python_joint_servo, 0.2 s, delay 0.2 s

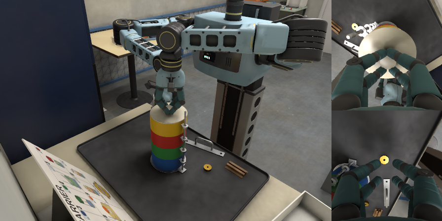R joints 93 31 -99 120 -92 82 72, 360 -54 103, 0 0 -100, -96 -28 0, 19, tips 18 -18 131, 19 18 131, -19 18 131, -19 -18 131. L joints 117 27 -105 97 -66 84 21, 457 67 238, 1 -3 -100, 72 -70 3, 0, tips 20 6 130, 19 -7 130, -19 -7 130, -19 12 130. Torso joints 673. Base. Camera 891 513 629, -57 -61 -55, -73 69 0
right.servo_j([1.617, 0.548, -1.734, 2.087, -1.606, 1.427, 1.249])
right.gripper.move(0.019)
right.move_thumb(0.018, -0.018, 0.131)
right.move_index(0.019, 0.018, 0.131)
right.move_middle(-0.019, 0.018, 0.131)
right.move_ring(-0.019, -0.018, 0.131)
left.servo_j([2.047, 0.480, -1.837, 1.691, -1.157, 1.463, 0.365])
left.gripper.move(0.000)
left.move_thumb(0.020, 0.006, 0.130)
left.move_index(0.019, -0.007, 0.130)
left.move_middle(-0.019, -0.007, 0.130)
left.move_ring(-0.019, 0.012, 0.130)
torso.move(0.673)
base.move(0.000, 0.000, 0.000)

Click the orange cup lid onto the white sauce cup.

right.gripper.move(0.020)
left.servo_j([2.045, 0.477, -1.838, 1.689, -1.159, 1.462, 0.365])
left.gripper.move(0.032)
left.move_thumb(0.019, 0.025, 0.131)
left.move_index(0.019, -0.023, 0.131)
left.move_middle(-0.019, -0.022, 0.131)
left.move_ring(-0.019, 0.024, 0.131)
